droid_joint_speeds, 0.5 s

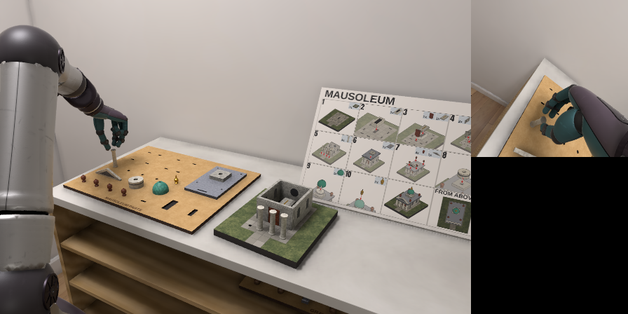R joints -35 36 10 72 -41 50 63, 580 373 86, 0 0 -100, 100 0 0, 16, tips 15 31 125, 24 62 126, 6 62 125, -10 40 66, -21 39 60. Torso joints 520. Base. Camera -121 -458 486, 79 46 -40, 50 -86 0

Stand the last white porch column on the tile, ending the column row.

[-0.02, 0.04, -0.04, 0.07, -0.04, -0.09, 0.07, 0.78, 0.000, -0.006, 0.000, 0.001, 0.003, 0.000, 0.000, 0.003, 0.001, 0.000, 0.000, 0.000, 0.000, 0.000, 0.000, 0.000, 0.000, 0.000, 0.000]
